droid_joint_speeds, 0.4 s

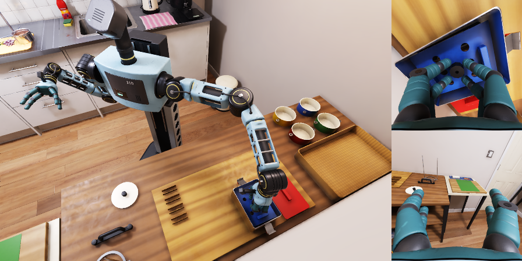R joints -20 4 75 144 -72 89 -143, 306 -352 1092, 86 50 -14, 52 -83 19, 112, tips 19 -66 131, 19 66 131, -19 66 131, -19 -66 131. L joints 26 97 -45 66 -76 75 167, 323 683 901, 0 0 -100, -95 -30 0, 18, tips 19 17 131, 19 -17 131, -19 -17 131, -19 17 131. Torso joints 682. Base. Camera 646 543 1706, -57 -22 -79, -36 93 -1

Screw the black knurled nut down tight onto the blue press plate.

[0.00, 0.00, 0.00, 0.00, 0.00, 0.00, 0.00, 0.00, 0.000, 0.000, 0.000, 0.000, 0.000, 0.000, 0.000, 0.000, 0.000, 0.000, 0.000, 0.000, 0.00, 0.00, 0.00, 0.00, 0.00, 0.00, -0.12, 0.93, 0.000, -0.015, 0.001, 0.000, 0.012, 0.000, 0.000, 0.014, 0.001, 0.000, -0.014, 0.000, 0.000, 0.000, 0.000, 0.000]
